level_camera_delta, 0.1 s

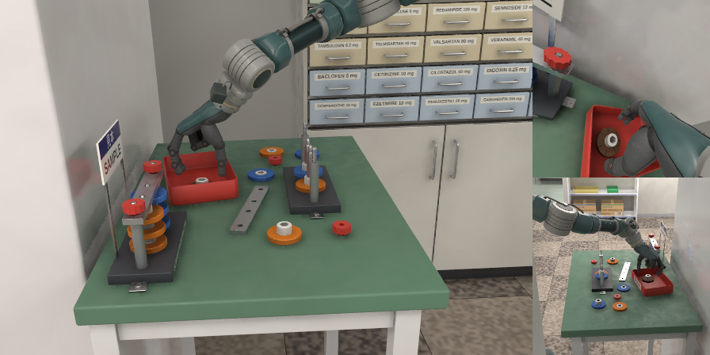R -138 355 950, 1 100 0, -96 1 29, 70, tips 15 3 124, 24 88 125, 6 88 125, -10 41 58, -22 40 54. Camera 406, -1 37 93, 100 3 0

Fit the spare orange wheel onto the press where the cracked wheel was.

R519468529500485500503t500499500i500503500m500503500r500500504l501498503
